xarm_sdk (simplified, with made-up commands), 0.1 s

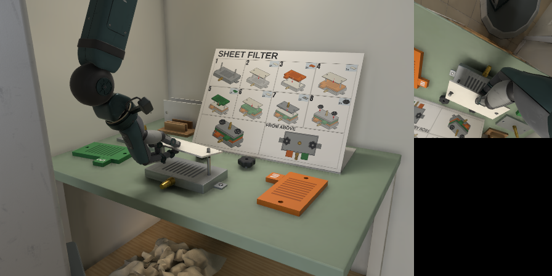R 192 -381 87, 25 -94 -24, 7 27 -96, 0, tips 15 42 125, 16 56 126, 6 45 63. Base. Camera -528 -105 361, 85 -42 -32, -45 -89 -2
arm.set_servo_cartesian([192.4, -380.6, 86.6, -104.3, 7.6, -167.1])
arm.set_gripper_position(0)
arm.move_thumb(15.0, 42.1, 124.5)
arm.move_index(16.0, 55.7, 125.6)
arm.move_middle(6.5, 45.1, 62.6)
base.move(0.0, 0.0, 0.0)

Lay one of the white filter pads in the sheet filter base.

arm.set_servo_cartesian([193.1, -381.7, 75.6, -109.4, 6.9, -167.7])
arm.move_thumb(16.9, 54.6, 120.2)
arm.move_index(18.0, 42.1, 120.5)
arm.move_middle(6.5, 45.1, 62.4)
